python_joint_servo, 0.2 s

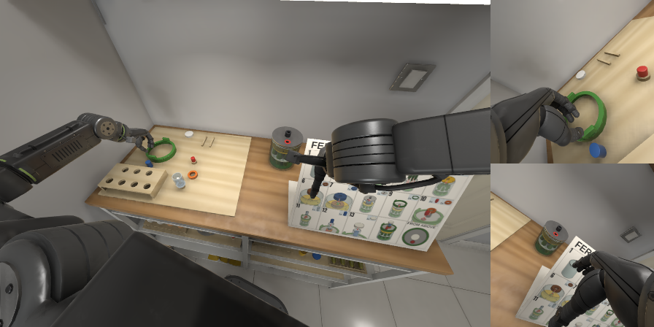R joints 135 23 -117 133 -101 68 -70, 402 -28 1106, 0 0 -100, 100 0 0, 81, tips 13 -10 103, 18 89 104, 3 90 105, -11 90 102, -24 88 86. L joints 122 107 -127 94 78 -47 5, 404 596 955, 0 0 -100, -98 -22 0, 16, tips 13 -25 104, 20 -54 105, 5 -54 106, -9 -34 56, -18 -33 50. Torso joints 757. Base. Head 24 49. Camera 123 34 1423, 59 26 -76, 41 -91 0
right.servo_j([2.355, 0.395, -2.034, 2.313, -1.758, 1.183, -1.216])
right.gripper.move(0.081)
right.move_thumb(0.013, -0.010, 0.103)
right.move_index(0.018, 0.089, 0.104)
right.move_middle(0.003, 0.090, 0.105)
right.move_ring(-0.011, 0.090, 0.102)
right.move_little(-0.024, 0.088, 0.086)
left.servo_j([2.130, 1.860, -2.222, 1.643, 1.361, -0.828, 0.080])
left.gripper.move(0.016)
left.move_thumb(0.013, -0.025, 0.104)
left.move_index(0.020, -0.054, 0.105)
left.move_middle(0.005, -0.054, 0.106)
left.move_ring(-0.009, -0.034, 0.056)
left.move_little(-0.018, -0.033, 0.050)
torso.move(0.757)
base.move(0.000, 0.000, 0.000)
head.move(0.419, 0.860)

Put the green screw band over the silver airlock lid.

left.servo_j([2.120, 1.857, -2.244, 1.635, 1.357, -0.794, 0.082])
left.move_ring(-0.008, -0.034, 0.056)
left.move_little(-0.017, -0.033, 0.050)
